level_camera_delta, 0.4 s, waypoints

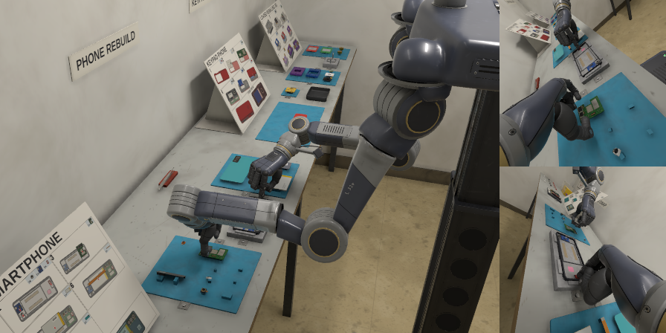R 53 817 1258, -27 92 -27, -64 -38 -66, 0, tips 21 44 80, 17 49 125, 6 43 74, -10 41 66, -22 39 60. L -74 811 1018, 1 100 3, -27 4 -96, 24, tips 17 -20 106, 17 -74 108, 7 -44 74, -10 -40 66, -21 -39 60. Base. Camera 849, 1 49 87, 100 -2 0

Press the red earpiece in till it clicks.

R500511499501500499500t500500501i500499500m500500500r500499501l500500500 L500500500500500500501t500500500i500500500m500500500r500500500l500500500 B500500500
